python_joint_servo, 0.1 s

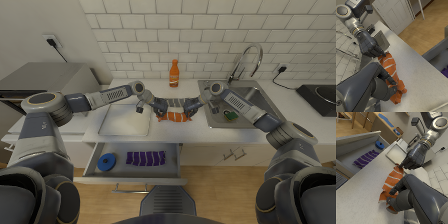R joints 42 67 -84 74 99 -69 -66, 520 -128 985, 5 1 -100, 1 100 1, 0, tips 16 38 124, 18 54 126, 6 45 62, -10 43 56, -22 42 51. L joints 29 82 -103 72 118 -51 -62, 522 39 985, 5 0 -100, 1 100 0, 0, tips 13 -36 124, 17 -50 125, 6 -45 63, -10 -43 56, -22 -42 51. Torso joints 685. Base. Head 0 52. Camera 111 -1 1540, 62 0 -79, 0 -100 0
right.servo_j([0.736, 1.177, -1.461, 1.287, 1.730, -1.210, -1.159])
right.gripper.move(0.000)
right.move_thumb(0.016, 0.038, 0.124)
right.move_index(0.018, 0.054, 0.126)
right.move_middle(0.006, 0.045, 0.062)
right.move_ring(-0.010, 0.043, 0.056)
right.move_little(-0.022, 0.042, 0.051)
left.servo_j([0.507, 1.428, -1.790, 1.258, 2.054, -0.887, -1.086])
left.gripper.move(0.000)
left.move_thumb(0.013, -0.036, 0.124)
left.move_index(0.017, -0.050, 0.125)
left.move_middle(0.006, -0.045, 0.063)
left.move_ring(-0.010, -0.043, 0.056)
left.move_little(-0.022, -0.042, 0.051)
torso.move(0.685)
base.move(0.000, 0.000, 0.000)
head.move(-0.001, 0.900)

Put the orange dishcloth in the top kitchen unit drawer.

right.servo_j([0.715, 1.150, -1.459, 1.219, 1.720, -1.202, -1.216])
right.move_thumb(0.017, 0.058, 0.116)
right.move_index(0.020, 0.030, 0.116)
right.move_middle(0.006, 0.044, 0.063)
right.move_ring(-0.011, 0.044, 0.055)
right.move_little(-0.021, 0.041, 0.051)
left.servo_j([0.475, 1.384, -1.787, 1.190, 2.040, -0.885, -1.122])
left.move_thumb(0.017, -0.053, 0.117)
left.move_index(0.020, -0.030, 0.116)
left.move_little(-0.021, -0.041, 0.052)
